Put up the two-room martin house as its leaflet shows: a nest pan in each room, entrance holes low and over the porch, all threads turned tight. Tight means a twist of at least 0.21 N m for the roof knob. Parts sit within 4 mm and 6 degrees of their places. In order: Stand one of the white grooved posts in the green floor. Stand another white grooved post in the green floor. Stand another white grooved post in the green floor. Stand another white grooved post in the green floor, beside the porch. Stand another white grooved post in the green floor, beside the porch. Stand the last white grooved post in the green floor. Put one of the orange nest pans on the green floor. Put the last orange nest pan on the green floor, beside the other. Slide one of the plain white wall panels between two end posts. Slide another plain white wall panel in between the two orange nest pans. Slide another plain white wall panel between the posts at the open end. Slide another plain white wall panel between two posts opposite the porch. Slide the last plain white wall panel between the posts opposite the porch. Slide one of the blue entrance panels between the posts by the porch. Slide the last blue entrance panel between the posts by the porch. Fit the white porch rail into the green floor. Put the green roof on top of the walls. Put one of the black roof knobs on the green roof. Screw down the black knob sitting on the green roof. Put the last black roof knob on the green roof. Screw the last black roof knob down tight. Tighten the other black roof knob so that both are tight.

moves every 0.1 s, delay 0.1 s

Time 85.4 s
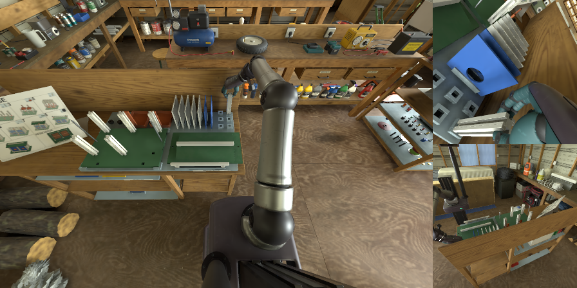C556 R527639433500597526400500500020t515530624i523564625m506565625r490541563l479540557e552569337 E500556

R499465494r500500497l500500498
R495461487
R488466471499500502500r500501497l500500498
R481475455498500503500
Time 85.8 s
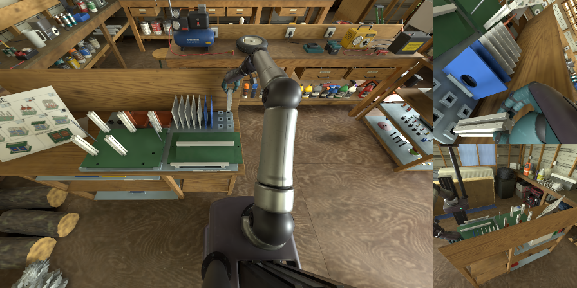C556 R527629431500597526400500500020t515530624i523564625m506565625r490540559l479540554e552565334 E500556

R476484444497499503500
R475488440497499503500m500489496r499501498l500501498
R473491439497500503500
R473491439497500503500e492466457
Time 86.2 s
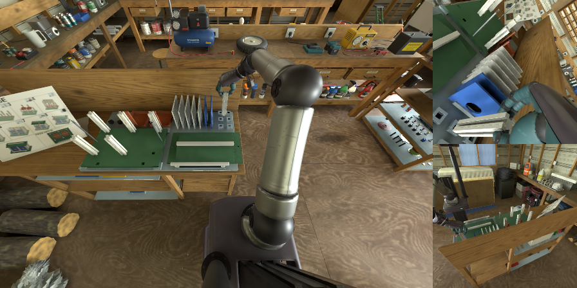C556 R518622412496597523400496500020t515530624i523564625m506564625r490542557l479541552e551549321 E500556

R471492440496500503500e490470458
R467492443496499503500
R462494446496499503500
R459495449497500503500
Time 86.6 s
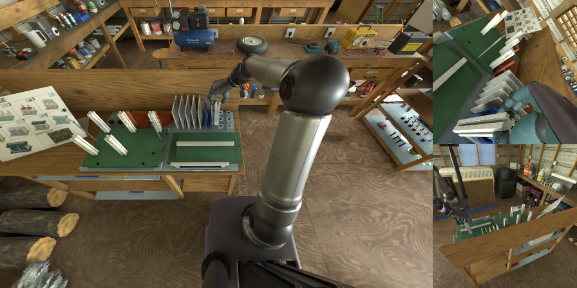C556 R507620392493598520400493500020t515530624i523564625m506564625r490542556l478541551e548538306 E500556

R454497453497500503500
R451498456497500503500
R447500461496499503500
R445501465497499503500
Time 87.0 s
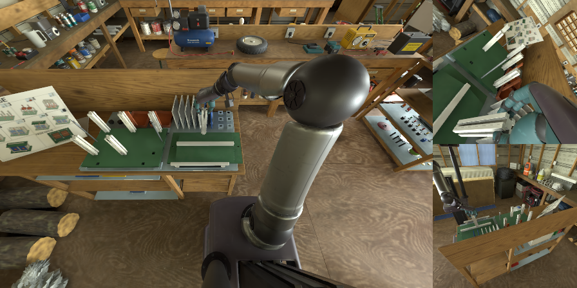C556 R490619376490598516401490500020t515530624i523564625m506564625r490542556l478541551e545533295 E500556

R442503471497500503500t500518495i500492498r500501500l500501500
R440505475497500504500
R439508481497500504500
R438510485497500504500
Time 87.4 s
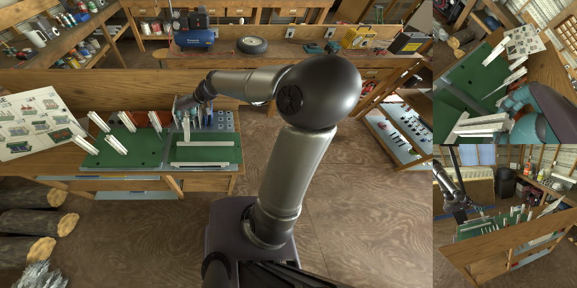C556 R469621366486598512401486500020t515529624i524564625m506564625r490543556l478542551e541532294 E500556

R437511489497500503500
R437511491498500503500e473514522
R437511492498500503500e470516521
R439511492498500504500e470517520
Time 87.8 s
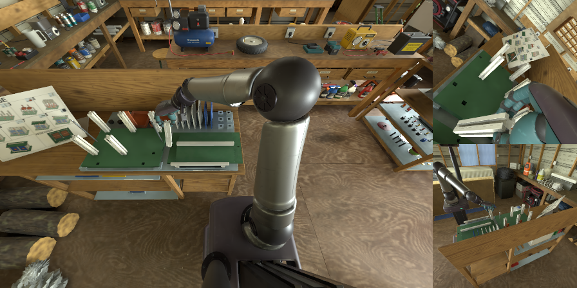C556 R447625362483598508401483500020t515529624i524564625m506564625r490543556l478542551e534536301 E500556

R447512493498500503500
R457514494498500503500
R473516496
R487517497
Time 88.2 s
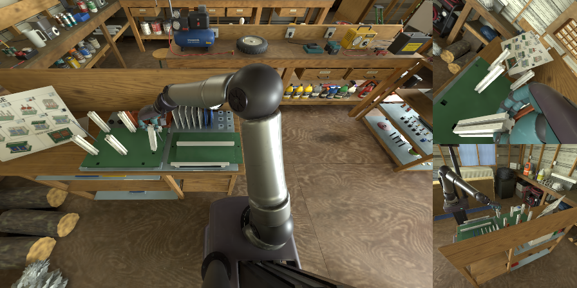C556 R430629361481598506402480501020t515529624i524564625m506564625r490543556l478542551e524542307 E500556

R497512499
hold
hold
hold
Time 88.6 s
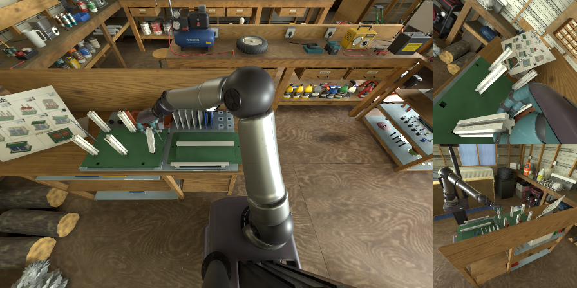C556 R427634360479598505402479501020t515529624i524564625m506564625r490543556l478542551e522545310 E500556

Rt501519494l501499503
hold
hold
Rl501499502
hold
hold
Rl501499501
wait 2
R501501499500501500500
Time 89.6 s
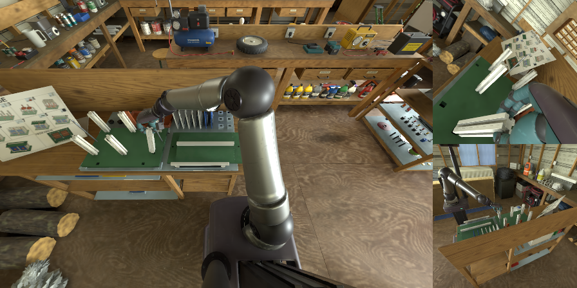C556 R427634360479598505402479501020t515529624i524564625m506564625r490543556l479540555e522545311 E500556

R501502499500503500500
R500504499499504500500
R500503499499505499500
R501503499
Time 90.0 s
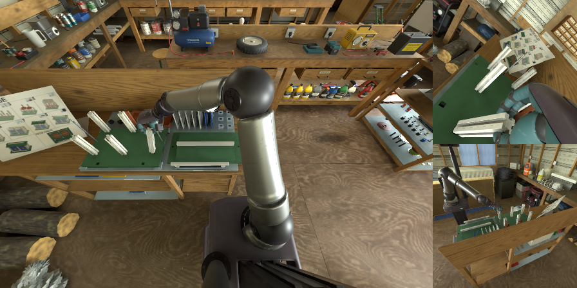C556 R426634360480598506402479504020t515529624i524564625m506564625r490543556l479539555e522545310 E500556

R501503499
R504502502
R505502503
R500500497504500496500
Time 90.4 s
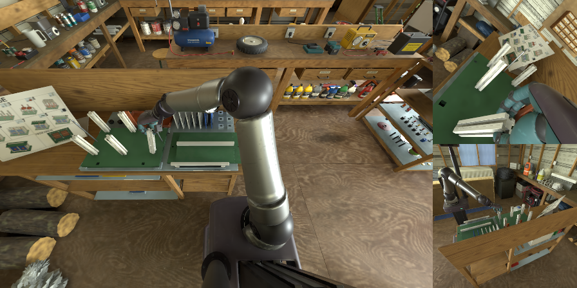C556 R426636360481598505402480507020t515529624i524564625m506564625r490543556l479539555e521545310 E500556

R492499489508500493500
R485498482512500489500
R484499479513500488500
R484499480513500489500
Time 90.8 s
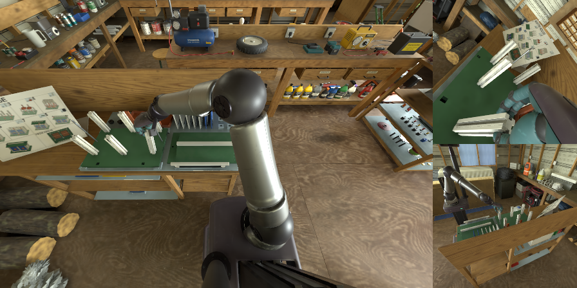C556 R425636359488598512401487505020t515529624i524564625m506564625r490543556l479539555e517543306 E500556

R485501482512500490500
R490503487
R495504492
R499504497
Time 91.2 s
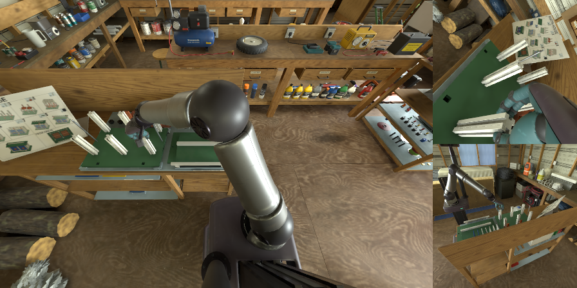C556 R420637353500597526400499504020t515529624i524564625m506564625r490543556l479539555e508542295 E500556

R501504499
R501502499501500500500
R501501499
hold
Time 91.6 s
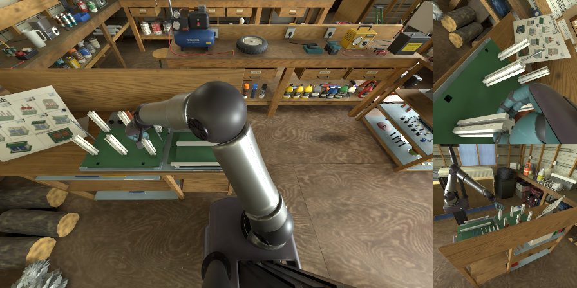C556 R419638353500596527400499505020t514529624i524564625m506564625r490543556l479539555e507542295 E500556

hold
Rt501514496i499494498m500492497l500499501
Rt500505499i500498500m500497499
Rt500499500i500501500m500501500l500501500
Rt500497500i500503500m500503500l500501499
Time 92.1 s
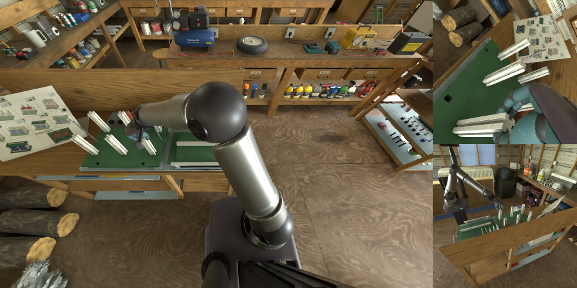C556 R419638353500596527400499505020t514529624i524564625m507565625r490543556l479539556e507542295 E500556

Rt500495500i500505500m500505500
Rt500494500i500507500m500507500r500498503l501500502
Ri500505500m500504500r500497504l501499502
Rt501498500r500498506l501499502
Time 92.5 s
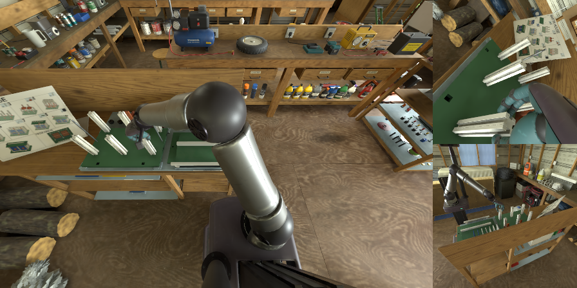C556 R419639353500596527400499505033t514523624i524570625m507572625r490542558l479539556e507542295 E500556

R501497499l500500502
R501490499
R501482499r500500502
R501475499r500500502l500500501
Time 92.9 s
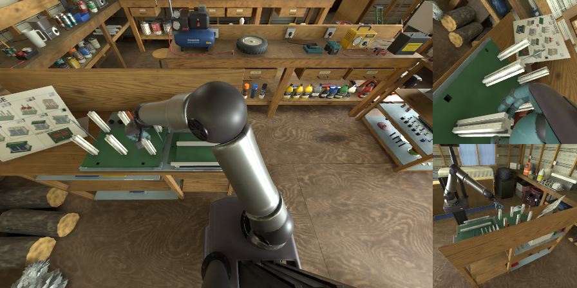C556 R419638353500596527400499505035t515521624i524572625m507572625r490540563l478539559e507542294 E500556

R501475499r500500502
R501482499r500500502
Rl501500500
hold
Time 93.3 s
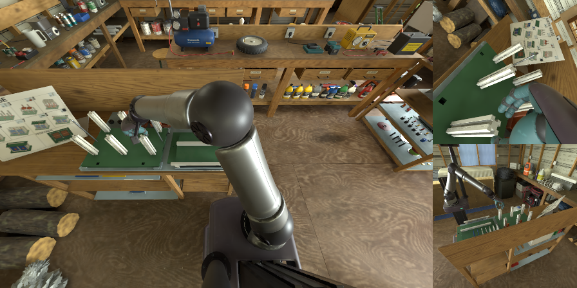C556 R419630353500596527400499505035t515521624i524572625m507572625r490540565l478539560e509540292 E500556

hold
R501498499
R501495499e497497498
R501490499e497492498
R501483498e497484498
R501476498e499478499
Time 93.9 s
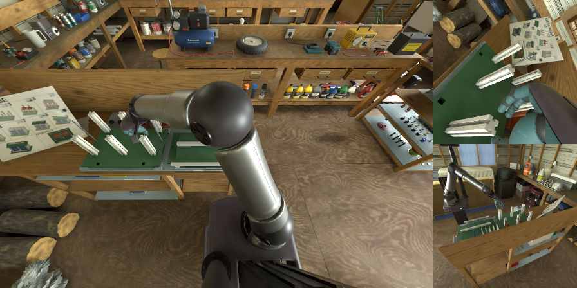C556 R419630353500596527400499505035t515521624i524572625m507572625r490540566l479539560e509540291 E500556

R502469499e500474499
R502467499e500473499
R501469499e499474499
R501472499e499475500
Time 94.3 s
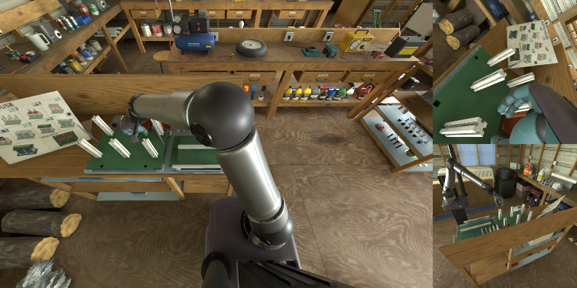C556 R419628353500596527400499504035t515521624i524572625m507572625r490540566l479539560e509539290 E500556

R501475499e498476501
R501475499e498476501
R501474499e498475501
R501473499e498475501
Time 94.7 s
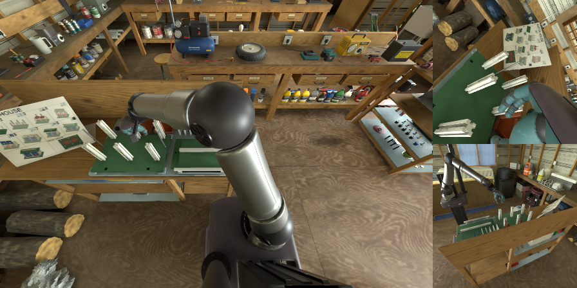C556 R419628353500596527400499505035t515521624i524572625m507572625r490540566l479539560e509539290 E500556

R501473499e499475501
R502473499e499475500
R502474499e499475500
R502474499e498475500
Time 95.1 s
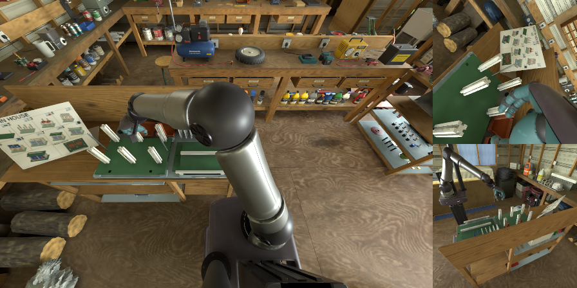C556 R419628353500596527400499505035t515521624i524572625m507572625r490540566l479539560e509539290 E500556

R501474499e498475501
R501475499e498475501
R501479498e497476503
R501486498e498483502
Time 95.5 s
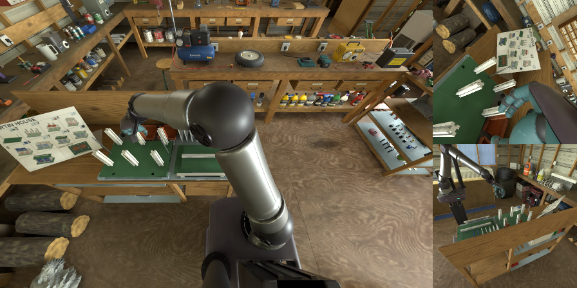C556 R419628353500596527400499505035t515521624i524572625m507572625r490540566l479539560e509539290 E500556

hold
hold
hold
hold
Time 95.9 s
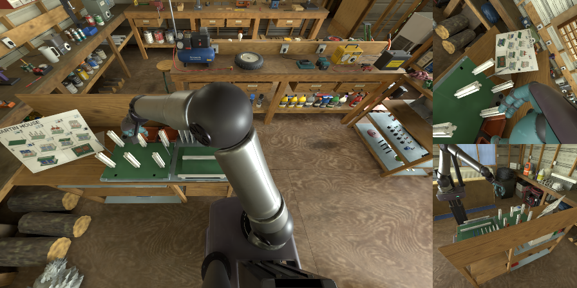C556 R419630353500596527400499505035t515521624i524572625m507572625r490540566l479539560e508540291 E500556

hold
B500504500
B500512500
R500499499 B500523500
B500533500
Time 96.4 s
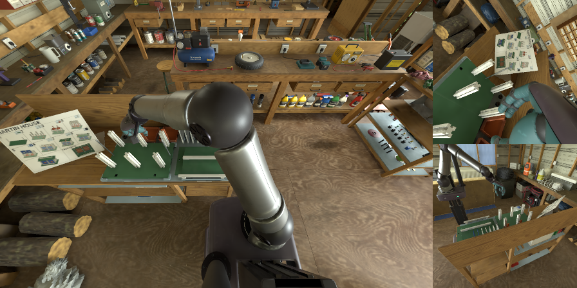C556 R419630353500596527400499505035t515521624i524572625m507572625r490540566l479539560e507540291 E500556

B500541500
B500548500
B500554500
B500558500
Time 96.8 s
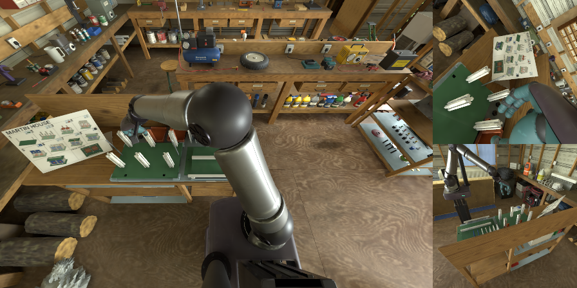C556 R419630353500596527400499504035t515521624i524572625m507572625r490540566l479539560e508540291 E500556

B500560500
B500561500
B500560500
B500556500
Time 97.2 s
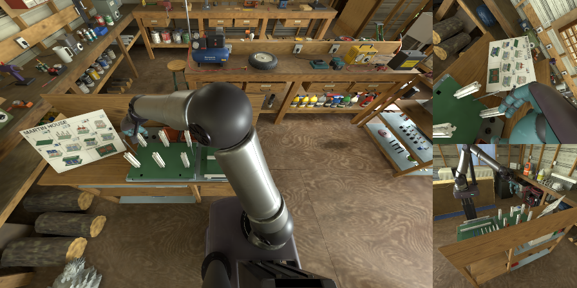C556 R419630353500596527400499505035t515521624i524572625m507572625r490540566l479539560e508540291 E500556

B500551500
B500545500
B500537500
B500528500
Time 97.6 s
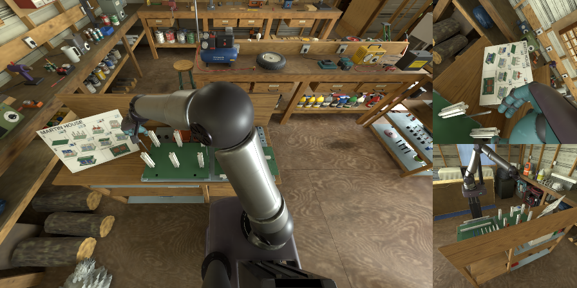C556 R420630353500596527400499505035t515521624i524572625m507572625r490540566l479539560e509539291 E500556

B500518500
hold
hold
hold
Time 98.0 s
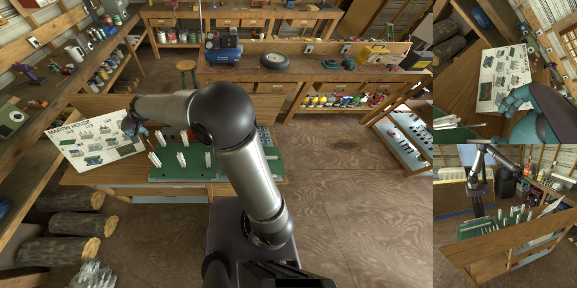C556 R420630353500596527400499505035t515521624i524572625m507572625r490540566l479539560e510539291 E500556

hold
hold
hold
hold
